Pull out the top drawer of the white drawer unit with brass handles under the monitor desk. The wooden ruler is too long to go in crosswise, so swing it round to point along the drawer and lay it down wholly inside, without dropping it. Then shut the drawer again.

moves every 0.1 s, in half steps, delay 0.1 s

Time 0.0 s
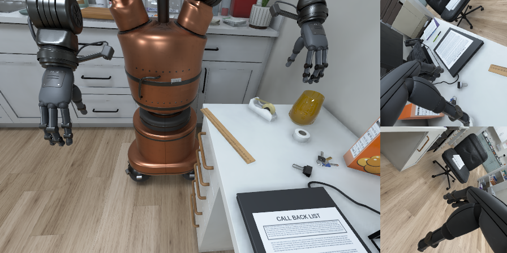C541 R441566320500600500508500400080t513490603i518589604m503590605r489590602e432462395 L574547365500600500491500600081t513510603i518411604m503411605r489410602e561448443

hold
Lm500501500
Li498500500m500516499r500509501
Li496500500m500537488r500536496
Li496500500m501548468r502554473
Li497500500m502537463r502546457
Lm502518471r502523461
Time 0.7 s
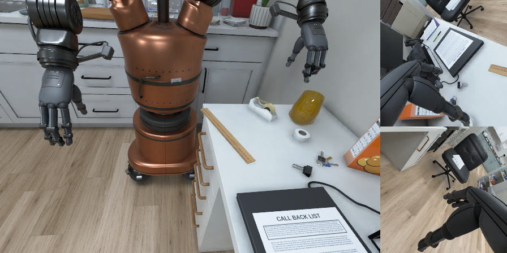C541 R441566320500600500508500400080t513490603i518589604m503590605r489590602e432462395 L574547365500600500491500600065t513510603i514411604m504454586r490455590e561448443

Lm501505487
Lm500502494r500501493
Rt500501500i500499500m500499500r500499500 Lm500500496r500500495
R506504506499498499500t500512501i500488501m500488500r500488500
R513510512497492497500t500511501i500486501
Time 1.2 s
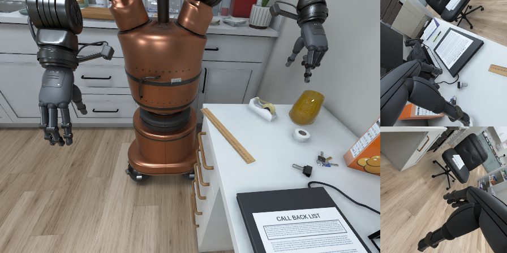C541 R441566320500600499508499400080t513490603i518588605m503589605r489589602e432462395 L574547365500600500491500600061t513511603i513411604m505464564r491467557e561448443

R523522525491484495500t500514501i500487501m500488500r500489500
R536534538486478492500t500505500i500498500m500497500r500494500
R546542547484472490500t500510500i500496500m500497500r500494500 L499498501
R552546550484470488500t500504500m500495500
R553546551484468488500r500496500
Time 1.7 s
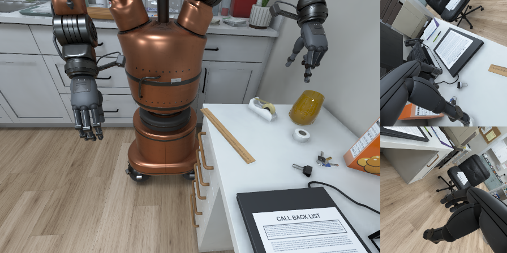C541 R450574329507599489527488404056t513506605i518574606m503576605r490574602e426465393 L574547365500600500491500600061t513511603i513411604m505463563r491467556e561448443

R550546551484468488500i500498500m500495500
R552548553483470489500t500511499i500495500m500498500
R552548553483470489500t500501500i500499500
R550546551484468488500t500509499i500495499m500497499
R550548551483468486500t500495500i500501500m500499500
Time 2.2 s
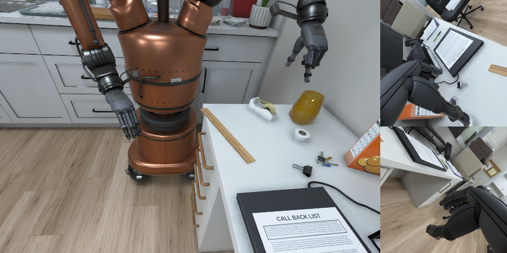C541 R465588342522595478551470420045t513513604i518569606m503571605r490571602e422478386 L574547365500600500491500600061t513511603i513411604m505463563r491467556e561448443

R549548550483470486500
R550548549483470489500
R550548549483468489500m500501500
R549548550483468489500i500501500e522578488
R549548550483470489500e527578492
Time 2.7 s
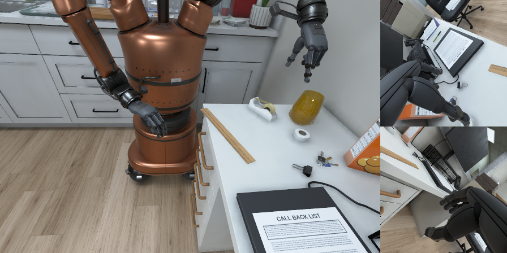C541 R480601356540587472568452445049t513509604i518570606m503570605r490571602e423498380 L574547365500600500491500600061t513511603i513411604m505463563r491467556e561448443

R550548549483470489500e527576495 Le499504501
R550548549484468488500
R549548550484468488500
R549550550483470489500
R550550549483470489500
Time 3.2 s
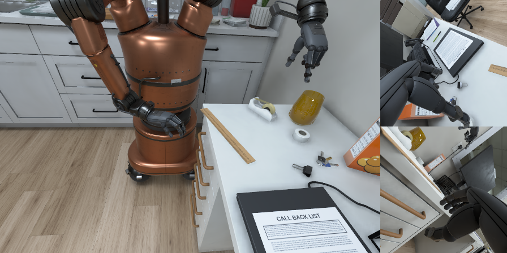C541 R494614369557578473574438475049t513508604i518571605m503571605r490571602e431519380 L574547365500600500491500600061t513511603i513411604m505463563r491467556e560448444

R549546547484470490500
R548544546484470490500
R537536536489476492500
R526524525491484495500
R514514514494492497500
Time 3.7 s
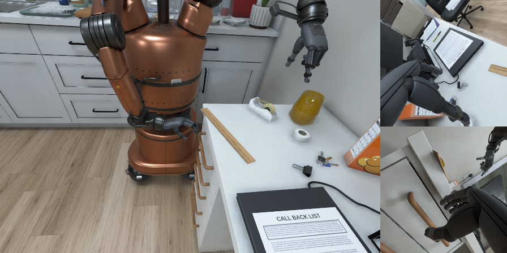C541 R508626381570569480571429505049t513508604i518571605m503571605r490571602e441539385 L574547365500600500491500600061t513511603i513411604m505463563r491467556e560448444

hold
hold
R500500500t500502500i500499500m500499500r500499500 Lt500499500i500501500
R507504501t500505500i500495500m500495500r500495500 Lt500492501i499509500
R516508501 Lt500489497i500513495
R525516500t500505500i500495500m500495500r500495500 Lt500485491i500516488
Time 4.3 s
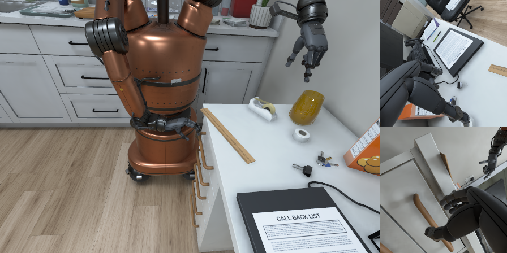C541 R509627382570568480570429506047t513510604i518569606m503570605r490570602e442540386 L574547365500600500491500600057t513509604i513414604m505463563r491467556e560448444

R532522498t500504500i500495500m500495500r500495500 Lt500487487i500511487
R532524498t500504500i500495500m500495500r500495500 Lt500490493i500503497
R525522497t500504500i500494500m500495500r500495500 Lt500491498i501507499m500500498r500499498
R517516497t500504500i500494500m500495500r500495500 Lt500498497i500501498m500500499r500499500
R511510497t500504500i500494500m500495500r500494500 Lt500496500i501507497m500500499r500500499
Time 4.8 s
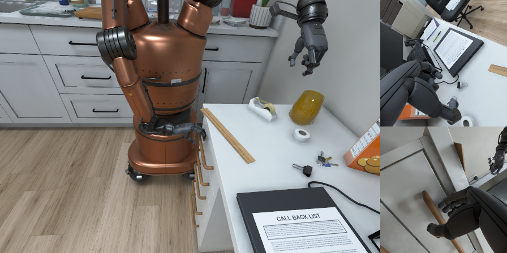C541 R517633381570568480570429506033t513516604i518561606m503562605r490562602e447547390 L574547365500600500491500600030t513490594i513430595m505463562r491466555e560448444

Rt500504500i500494500m500495500r500495500 Lt500490498i501510496m500500497r500500498
Rt500504500i500494500m500495500r500494500 L500500500t500502498i500498499m500500501r500500501
R500500500t500504500i500494500m500495500r500494500 L493506502500506500500
Rt500504500i500494500m500495500r500494500 L485514505500512500500t500507498
Rt500504500i500494500m500495500r500494500 L473526508500522500500i499496500
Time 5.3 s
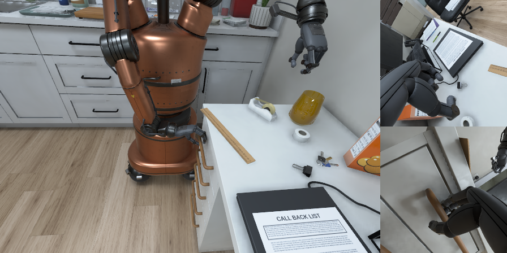C541 R518635380570568480570429506018t513522605i518552606m503554605r490553602e448549391 L573548365500600500494500600027t513488591i513434591m505463562r491466555e562449444

Rt500504500i500494500m500495500r500499500 L463536509500530500500
Rt500505500i500493500m500495500 L459542508500534500500
Rt500505500m500495500r500500499 L455544509500536500500
Rt500505500i500498499m500495500 L454546511500538500500
Rt500505500m500494500 L454544511499538501500
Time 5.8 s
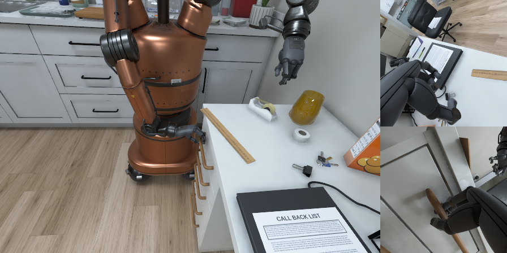C541 R519634380570568480570429506007t513528605i518547607m503547606r489552603e448549391 L563557367500600500520499598030t513490591i513431591m505463562r491466556e570456444

Rt499505500m500499500 L453544508499538501500
Rt499505500m500500499 L455544509500536500500
Rt500505500 L454546511500536500500
R497498500t501510496i499493497m500493497r500498499 L452544509500538500500
R489498500t503520490i499486494m501489496r500496499 L455544509500538500500
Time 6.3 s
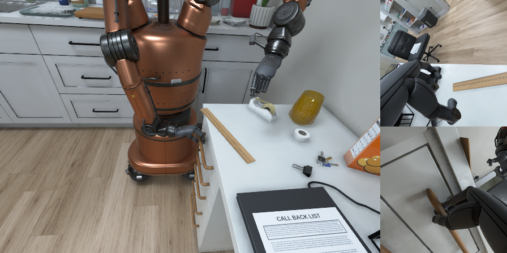C541 R518635380570568480571429506001t513533605i518546606m503546606r489552602e448549391 L550569370500600500554500584030t513490591i513431591m505463562r491466556e579468441

R474498498t504528484i498481491m501487494r501495498 L454544511500538500500
R452498495i498483492r501495498 L452544509500536500500
R429496496r501495498 L452544509500536500500
R414496495t503525486m499491495 L455542509500536500500
R405496492 L459538511500532500500
